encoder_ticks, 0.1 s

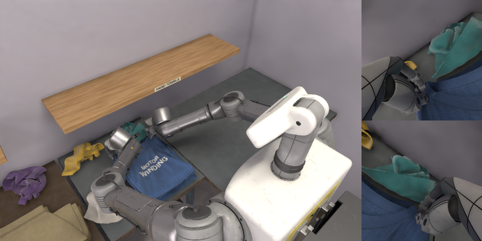R joints 67 25 -89 61 45 -49 78, 803 -96 66, -6 1 -100, 100 -7 -6, 0, tips 19 52 130, 21 67 137, 5 57 133, -11 58 132. L joints 61 24 -76 59 39 -53 68, 807 107 64, -6 0 -100, -100 -6 6, 0, tips 19 -50 132, 28 -61 136, 6 -59 135, -11 -56 131. Torso joints 812. Base. Camera -101 453 1139, 57 -47 -67, -64 -77 0
2813,2333,1031,2747,2555,1489,2930,0,19,52,130,21,67,137,5,57,133,-11,58,132,2743,2315,1184,2720,2487,1444,2820,0,19,-50,132,28,-61,136,6,-59,135,-11,-56,131,812,0,0,2048

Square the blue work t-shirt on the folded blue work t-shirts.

2802,2336,1028,2755,2496,1494,2969,14,16,35,135,25,65,135,6,66,136,-11,65,132,2735,2320,1178,2729,2438,1458,2856,12,16,-36,135,25,-64,135,7,-64,136,-11,-64,131,812,0,0,2048
